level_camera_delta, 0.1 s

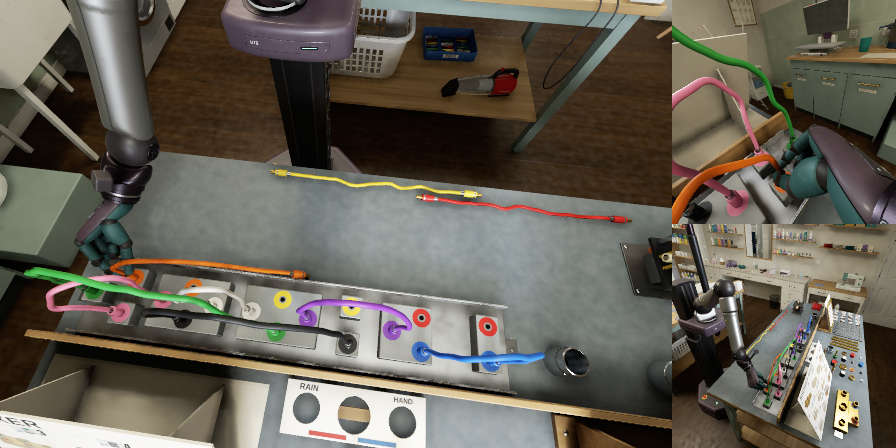R -400 563 161, 24 72 -65, -94 0 -35, 0, tips 16 37 124, 16 57 126, 6 44 72, -10 40 64, -22 39 58. Base. Camera 1506, 1 91 42, 100 -1 0

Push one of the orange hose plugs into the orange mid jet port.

R499504500500500500500t505538479i509460476m500500497r500500497l501500499 B500500500
